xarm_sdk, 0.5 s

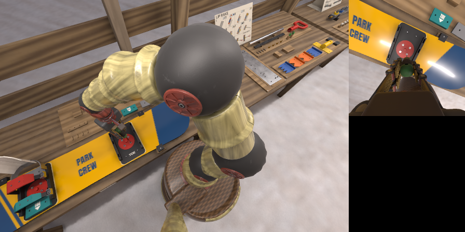R 401 214 202, 0 0 -100, 37 -93 0, 31. Base. Camera 25 154 865, 39 -28 -88, -59 -81 0
arm.set_servo_cartesian([401.0, 213.7, 202.3, 179.8, 0.1, 21.7])
arm.set_gripper_position(197)
base.move(0.0, 0.0, 0.0)

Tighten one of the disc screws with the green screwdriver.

arm.set_servo_cartesian([400.1, 211.3, 198.6, 180.3, -0.2, -45.4])
arm.set_gripper_position(139)
base.move(0.0, -0.1, 0.0)
